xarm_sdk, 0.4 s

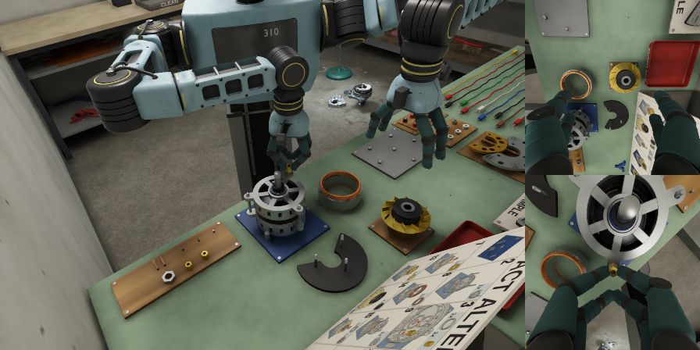R 310 42 126, 0 0 -100, -34 -94 0, 6, tips 19 -10 130, 19 12 131, -19 6 128, -19 -4 128. L 423 241 221, 0 0 -100, 87 49 0, 110, tips 19 63 131, 19 -63 131, -19 -63 131, -19 63 132. Base. Camera 917 -51 611, -76 3 -65, 11 99 -9
right.set_servo_cartesian([310.4, 42.3, 125.9, 180.0, 0.1, -19.9])
right.set_gripper_position(46)
right.move_thumb(18.5, -10.0, 129.9)
right.move_index(18.6, 12.2, 130.5)
right.move_middle(-18.6, 5.7, 127.9)
right.move_ring(-18.6, -3.8, 127.9)
left.set_servo_cartesian([422.5, 241.4, 220.6, 179.9, 0.0, 119.5])
left.set_gripper_position(836)
left.move_thumb(19.1, 63.2, 131.4)
left.move_index(18.6, -62.8, 131.3)
left.move_middle(-18.6, -62.7, 131.4)
left.move_ring(-18.6, 62.5, 131.6)
base.move(0.0, 0.0, 0.0)

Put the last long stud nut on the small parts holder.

right.set_servo_cartesian([314.8, 22.3, 128.7, 180.1, 0.3, 45.3])
right.set_gripper_position(0)
right.move_thumb(18.8, 16.6, 113.1)
right.move_index(18.6, -26.8, 101.5)
right.move_middle(-18.6, -26.0, 103.1)
right.move_ring(-18.6, 27.9, 102.2)
left.set_servo_cartesian([422.8, 241.1, 220.5, 180.0, 0.0, 119.5])
left.set_gripper_position(835)
left.move_thumb(19.0, 63.8, 131.3)
left.move_index(18.6, -63.6, 131.3)
left.move_middle(-18.6, -63.5, 131.4)
left.move_ring(-18.6, 63.2, 131.7)
base.move(0.1, -0.2, 0.0)
